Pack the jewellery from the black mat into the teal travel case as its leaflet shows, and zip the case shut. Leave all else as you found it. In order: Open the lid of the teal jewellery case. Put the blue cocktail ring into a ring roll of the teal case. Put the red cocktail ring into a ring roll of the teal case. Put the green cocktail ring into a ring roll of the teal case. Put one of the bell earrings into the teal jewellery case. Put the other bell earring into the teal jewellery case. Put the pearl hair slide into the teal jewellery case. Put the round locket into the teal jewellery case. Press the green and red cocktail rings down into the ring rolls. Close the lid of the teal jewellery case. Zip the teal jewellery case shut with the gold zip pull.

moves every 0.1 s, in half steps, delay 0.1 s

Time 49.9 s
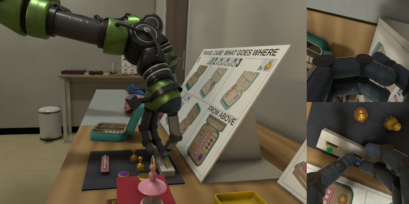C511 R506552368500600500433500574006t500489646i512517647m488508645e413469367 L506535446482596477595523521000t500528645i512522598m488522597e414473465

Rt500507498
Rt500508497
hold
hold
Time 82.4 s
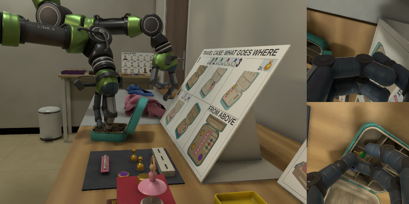C511 R470550405500600500445500584002t500491646i512518647m488503643e390477373 L506535446482596477595523521000t500528645i512522598m488522597e414473465

hold
hold
hold
hold
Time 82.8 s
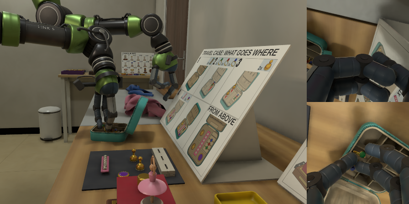C511 R470550405500600500445500584002t500491646i512518647m488503643e390477373 L506535446482596477595523521000t500528645i512522598m488522597e414473465

hold
hold
hold
hold
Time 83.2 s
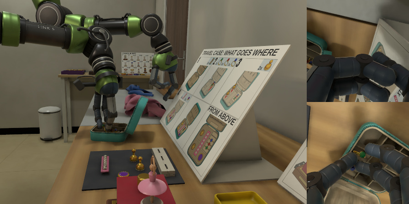C511 R470550405500600500445500584002t500491646i512518647m488503643e390477373 L506535446482596477595523521000t500528645i512522598m488522597e414473465

hold
hold
hold
hold
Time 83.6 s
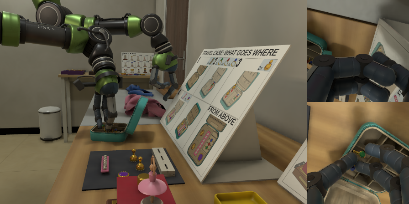C511 R470550405500600500445500584002t500491646i512518647m488503643e390477373 L506535446482596477595523521000t500528645i512522598m488522597e414473465

hold
hold
hold
hold
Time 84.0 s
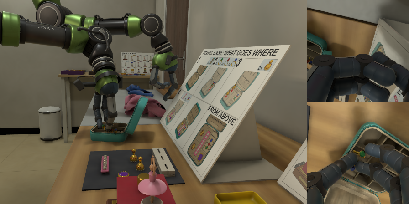C511 R470550405500600500445500584002t500491646i512518647m488503643e390477373 L506535446482596477595523521000t500528645i512522598m488522597e414473465

hold
hold
hold
hold
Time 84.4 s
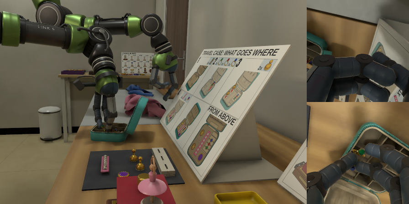C511 R470550405500600500445500584002t500491646i512518647m488503643e390477373 L506535446482596477595523521000t500528645i512522598m488522597e414473465

hold
hold
hold
hold
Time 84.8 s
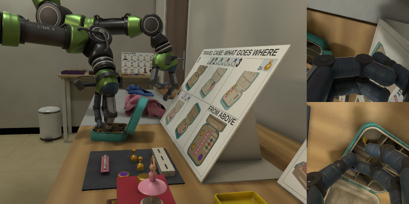C511 R470550405500600500445500584002t500491646i512518647m488503643e390477373 L506535446482596477595523521000t500528645i512522598m488522597e414473465

hold
hold
hold
hold
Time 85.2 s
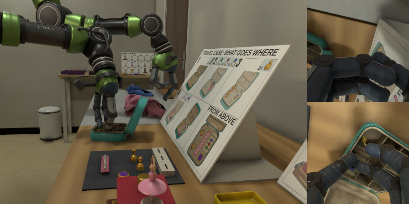C511 R470550405500600500445500584002t500491646i512518647m488503643e390477373 L506535446482596477595523521000t500528645i512522598m488522597e414473465

hold
hold
hold
hold
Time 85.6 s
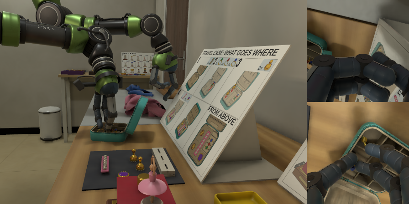C511 R470550405500600500445500584002t500491646i512518647m488503643e390477373 L506535446482596477595523521000t500528645i512522598m488522597e414473465

hold
hold
hold
hold
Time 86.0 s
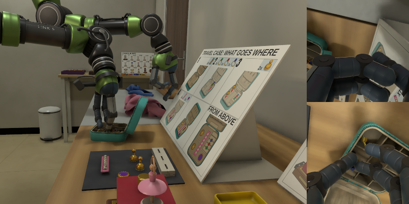C511 R470550405500600500445500584002t500491646i512518647m488503643e390477373 L506535446482596477595523521000t500528645i512522598m488522597e414473465

hold
hold
hold
hold
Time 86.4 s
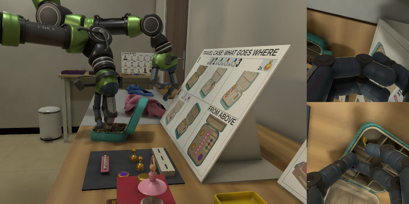C511 R470550405500600500445500584002t500491646i512518647m488503643e390477373 L506535446482596477595523521000t500528645i512522598m488522597e414473465

hold
hold
hold
hold
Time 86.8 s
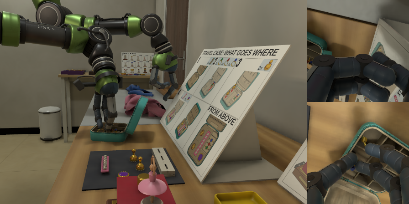C511 R470550405500600500445500584002t500491646i512518647m488503643e390477373 L506535446482596477595523521000t500528645i512522598m488522597e414473465

hold
hold
hold
hold
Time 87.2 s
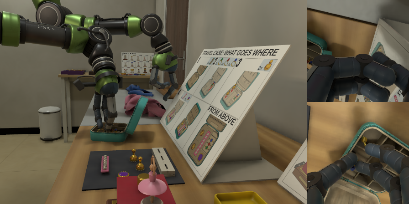C511 R470550405500600500445500584002t500491646i512518647m488503643e390477373 L506535446482596477595523521000t500528645i512522598m488522597e414473465

hold
hold
hold
hold
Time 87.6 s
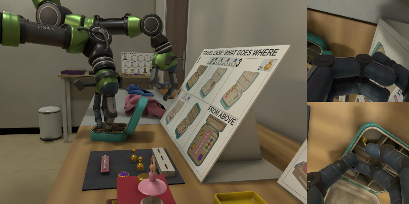C511 R470550405500600500445500584002t500491646i512518647m488503643e390477373 L506535446482596477595523521000t500528645i512522598m488522597e414473465

hold
hold
hold
hold
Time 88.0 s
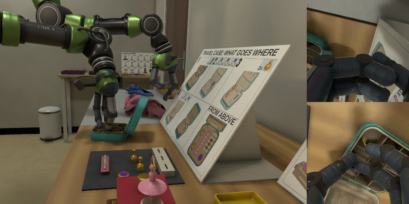C511 R470550405500600500445500584002t500491646i512518647m488503643e390477373 L506535446482596477595523521000t500528645i512522598m488522597e414473465

hold
hold
hold
hold
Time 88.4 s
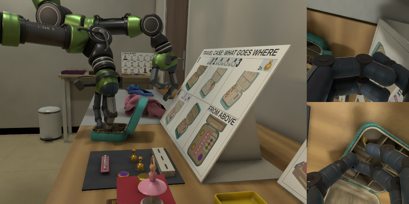C511 R470550405500600500445500584002t500491646i512518647m488503643e390477373 L506535446482596477595523521000t500528645i512522598m488522597e414473465

hold
hold
hold
hold
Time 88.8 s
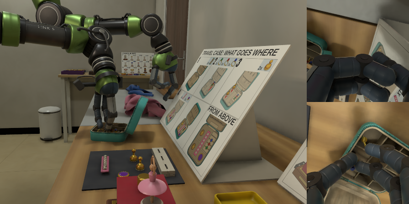C511 R470550405500600500445500584002t500491646i512518647m488503643e390477373 L506535446482596477595523521000t500528645i512522598m488522597e414473465

hold
hold
hold
hold
